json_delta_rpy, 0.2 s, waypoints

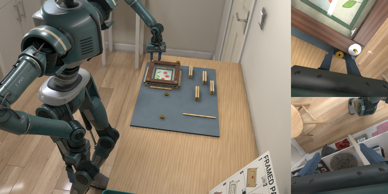R 222 -352 16, 0 -1 -100, 1 100 -1, 110. L 245 529 27, 0 0 -100, -89 -45 0, 35. Base. Camera 702 -1020 1003, -25 75 -61, 94 34 4

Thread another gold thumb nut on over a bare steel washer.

{"right": {"position": {"x": 0.2, "y": 0.0, "z": 0.0}}, "left": {"position": {"x": 0.2, "y": -0.9, "z": -4.0}, "rotation": {"roll": -0.5, "pitch": -0.1, "yaw": 0.0}, "grip": 0.00}, "base": {"forward": -0.1, "left": 0.1, "turn_left": 0.0}}
